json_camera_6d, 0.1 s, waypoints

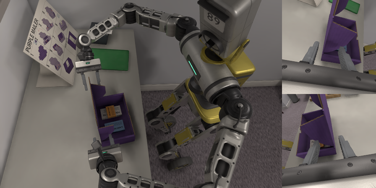R -221 -33 887, 19 98 5, -95 20 -23, 48. L -149 178 756, -27 -39 88, 96 -17 21, 50. Base. Camera 892, 8 -54 -84
{"right": {"position": [-0.221, -0.033, 0.887], "rotation": [0.232, -0.001, -0.973, -0.953, 0.198, -0.227], "gripper": 0.048}, "left": {"position": [-0.149, 0.178, 0.756], "rotation": [-0.072, -0.904, -0.421, 0.961, -0.175, 0.212], "gripper": 0.050}, "base": [0.000, 0.000, 0.000]}

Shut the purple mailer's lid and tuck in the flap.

{"right": {"position": [-0.229, -0.047, 0.901], "rotation": [0.223, 0.005, -0.975, -0.958, 0.186, -0.218], "gripper": 0.023}, "left": {"position": [-0.141, 0.192, 0.744], "rotation": [-0.080, -0.903, -0.422, 0.958, -0.186, 0.217], "gripper": 0.050}, "base": [0.000, 0.000, 0.000]}
